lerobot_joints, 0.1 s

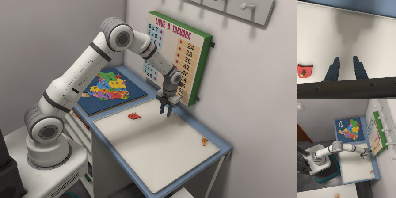R joints 22 38 95 0 47 -19, 589 -219 842, 0 0 -100, -6 -100 0, 30. Torso joints 430. Camera -298 -617 1580, 71 41 -57, 56 -82 10
{"j1.pos": 22.5, "j2.pos": 38.2, "j3.pos": 94.9, "j4.pos": 0.1, "j5.pos": 47.0, "j6.pos": -19.0, "grip.pos": 27, "t1.pos": 429.5}

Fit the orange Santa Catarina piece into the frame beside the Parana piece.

{"j1.pos": 27.7, "j2.pos": 42.2, "j3.pos": 87.1, "j4.pos": 0.0, "j5.pos": 50.8, "j6.pos": -28.2, "grip.pos": 27, "t1.pos": 429.5}
